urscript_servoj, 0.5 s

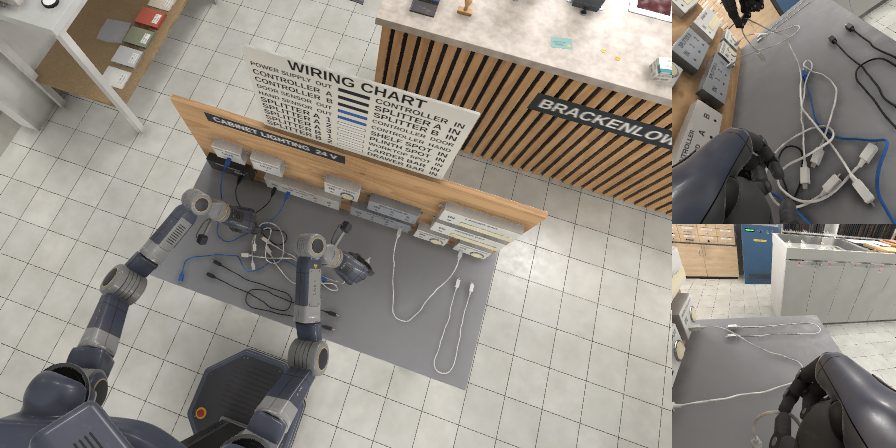R joints 6 57 -28 53 -25 -110 132, 638 -310 154, 43 -25 -87, -50 -86 0, 0, tips 18 38 106, 19 50 108, 7 45 63, -10 43 56, -22 42 51. L joints 17 65 -53 42 80 -75 -66, 628 93 87, 0 0 -100, -21 98 0, 11, tips 17 -28 107, 18 -66 108, 6 -43 74, -10 -40 66, -22 -39 60. Torso joints 671. Base. Camera 341 -312 1402, 30 10 -95, 33 -95 0
servoj([0.0996, 0.9958, -0.4841, 0.9166, -0.4284, -1.9158, 2.3019]) # right
rq_move(255) # right
set_thumb([0.018, 0.038, 0.106]) # right
set_index([0.019, 0.050, 0.108]) # right
set_middle([0.007, 0.045, 0.063]) # right
set_ring([-0.010, 0.043, 0.056]) # right
set_little([-0.022, 0.042, 0.051]) # right
servoj([0.2897, 1.1279, -0.9318, 0.7269, 1.3912, -1.3150, -1.1574]) # left
rq_move(225) # left
set_thumb([0.017, -0.028, 0.107]) # left
set_index([0.018, -0.066, 0.108]) # left
set_middle([0.006, -0.043, 0.074]) # left
set_ring([-0.010, -0.040, 0.066]) # left
set_little([-0.022, -0.039, 0.060]) # left
set_torso([0.671])
set_base([0.000, 0.000, 0.0000])

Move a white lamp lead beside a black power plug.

set_thumb([0.019, 0.044, 0.102]) # right
set_index([0.020, 0.044, 0.104]) # right
set_middle([0.007, 0.044, 0.063]) # right
set_little([-0.021, 0.041, 0.051]) # right
servoj([0.1122, 1.1352, -0.9017, 0.5145, 1.4146, -1.2565, -1.2990]) # left
rq_move(229) # left
set_index([0.018, -0.065, 0.108]) # left
set_ring([-0.010, -0.041, 0.066]) # left
